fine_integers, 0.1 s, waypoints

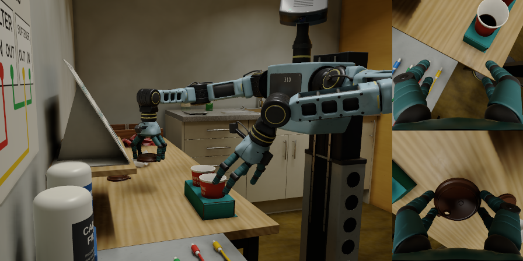R 554 -213 133, 1 0 -100, 80 -60 1, 80, tips 19 -49 131, 19 47 131, -19 48 131, -19 -47 131. L 402 248 161, 24 -44 -86, -88 -47 0, 99, tips 18 58 131, 19 -58 131, -19 -58 131, -19 58 131. Base. Camera 751 1012 415, -30 -94 -15, -95 30 1
55371,-21307,13336,28084,13970,119,7958,1909,-4870,13118,1857,4708,13099,-1857,4820,13098,-1857,-4747,13130,40161,24760,16121,23998,-14401,6480,9924,1823,5767,13092,1857,-5777,13094,-1857,-5785,13095,-1857,5752,13104,0,0,0

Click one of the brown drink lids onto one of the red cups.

55008,-20613,18148,26428,16965,-33,6486,1889,-4619,13198,1857,4416,13111,-1857,4304,13151,-1857,-4414,13167,40137,24686,16150,24006,-14405,6477,9956,1822,5823,13045,1857,-5842,13058,-1857,-5758,13058,-1857,5757,13084,3,-87,0
